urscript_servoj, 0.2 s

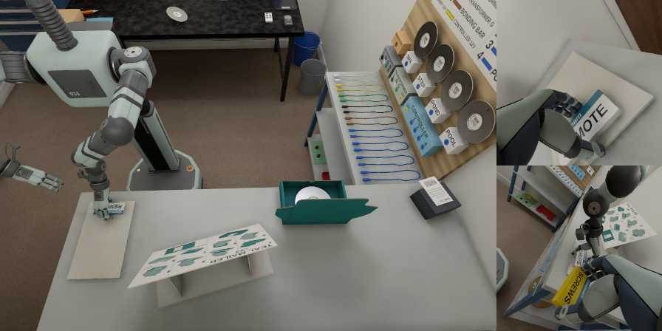R joints 133 40 11 123 -3 -14 -91, 387 -170 987, -10 4 -99, 32 95 0, 65, tips 12 4 105, 18 81 106, 3 82 105, -10 82 102. L joints 93 2 53 101 58 41 8, 465 16 879, 1 0 -100, -100 1 -1, 65, tips 13 -1 104, 18 -78 105, 4 -78 105, -10 -79 102. Torso joints 831. Base. Camera 860 575 1874, -50 2 -86, 4 100 0
servoj([2.3156, 0.6943, 0.1907, 2.1413, -0.0445, -0.2484, -1.5798]) # right
rq_move(49) # right
set_thumb([0.012, 0.004, 0.105]) # right
set_index([0.018, 0.081, 0.106]) # right
set_middle([0.003, 0.082, 0.105]) # right
set_ring([-0.010, 0.082, 0.102]) # right
servoj([1.6240, 0.0430, 0.9270, 1.7631, 1.0137, 0.7195, 0.1347]) # left
rq_move(49) # left
set_thumb([0.013, -0.001, 0.104]) # left
set_index([0.018, -0.078, 0.105]) # left
set_middle([0.004, -0.078, 0.105]) # left
set_ring([-0.010, -0.079, 0.102]) # left
set_torso([0.831])
set_base([0.000, 0.000, 0.0000])

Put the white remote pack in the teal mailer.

servoj([2.3149, 0.6938, 0.1914, 2.1398, -0.0446, -0.2496, -1.5789]) # right
rq_move(95) # right
set_thumb([0.014, 0.026, 0.103]) # right
set_index([0.017, 0.069, 0.108]) # right
set_middle([0.004, 0.078, 0.105]) # right
set_ring([-0.010, 0.076, 0.103]) # right
servoj([1.6235, 0.0448, 0.9259, 1.7624, 1.0102, 0.7166, 0.1307]) # left
set_thumb([0.013, 0.000, 0.104]) # left
set_index([0.017, -0.078, 0.105]) # left
